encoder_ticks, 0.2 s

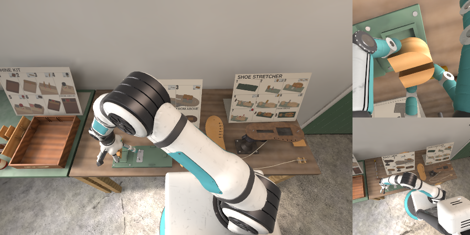R joints -59 49 99 0 28 40, 344 484 82, 3 6 -100, 94 33 5, 54, tips 0 -35 146, 91 -29 145, 20 28 146, -20 29 146, -94 -31 144. Torso joints 745. Base. Camera 11 188 917, 54 -2 -84, -3 -100 0
1372,2604,3171,2052,2370,2501,54,0,-35,146,91,-29,145,20,28,146,-20,29,146,-94,-31,144,745,0,0,2048

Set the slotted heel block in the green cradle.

1374,2610,3193,2035,2341,2561,40,0,-25,143,90,-29,145,15,21,144,-16,22,144,-94,-30,144,745,0,0,2048
